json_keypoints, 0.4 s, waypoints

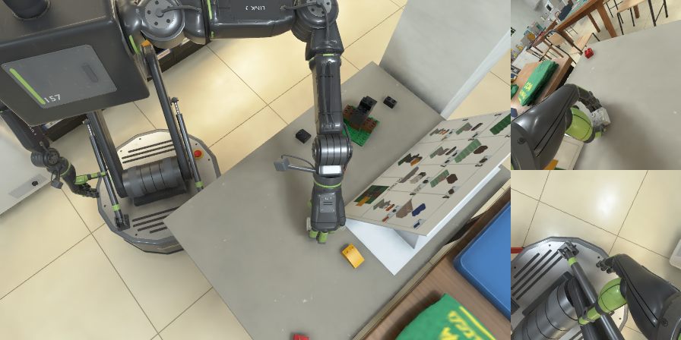R 8 -187 380, 2 78 -63, 27 -61 -74, 96, tips 15 -12 123, 21 106 124, 4 106 125, -13 107 122, -28 104 102. L 464 438 759, 1 0 -100, -96 27 -1, 27, tips 15 -24 124, 24 -65 126, 6 -67 125, -10 -40 65, -21 -39 58. Base. Camera 650 244 1624, -39 10 -92, 29 96 -2
{"right": {"points": [6.4, -279.7, 455.7, -7.5, -151.2, 423.2, 24.2, -221.9, 336.9], "thumb": [14.9, -12.1, 123.0], "index": [21.1, 105.7, 124.2], "middle": [3.9, 106.3, 125.3], "ring": [-12.5, 106.7, 121.6], "little": [-28.2, 104.4, 102.2]}, "left": {"points": [463.1, 438.0, 879.1, 441.6, 444.0, 758.9, 486.9, 431.2, 759.3], "thumb": [14.5, -23.8, 124.4], "index": [24.1, -65.1, 125.6], "middle": [6.1, -66.7, 125.2], "ring": [-9.9, -40.1, 64.6], "little": [-21.2, -39.4, 58.3]}, "base": [0.0, 0.0, 0.000]}

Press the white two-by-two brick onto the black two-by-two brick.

{"right": {"points": [6.9, -280.8, 454.7, -7.0, -152.2, 422.5, 24.7, -222.7, 336.0], "thumb": [14.9, -12.0, 123.1], "index": [21.1, 105.6, 124.3], "ring": [-12.6, 106.7, 121.6]}, "left": {"points": [463.3, 437.4, 894.7, 448.8, 441.3, 774.5, 479.6, 432.6, 774.8], "thumb": [17.4, -47.2, 117.3], "index": [22.1, -52.6, 121.7], "middle": [6.0, -58.5, 122.0], "ring": [-9.9, -40.1, 60.7], "little": [-20.9, -39.5, 54.7]}, "base": [-0.1, -0.1, 0.000]}
